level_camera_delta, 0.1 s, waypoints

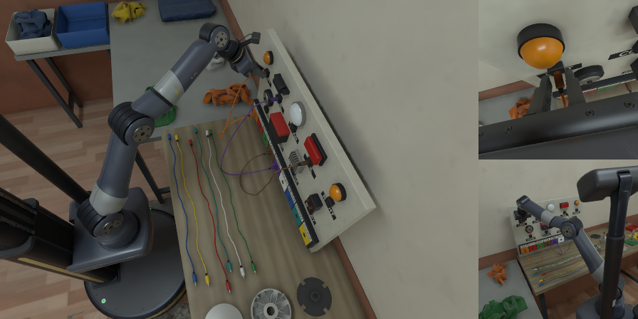R 101 615 730, 69 70 21, 28 1 -96, 23. Base. Camera 925, 4 86 52, 100 -4 0

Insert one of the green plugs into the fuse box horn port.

R470490490500500501500 B500500500
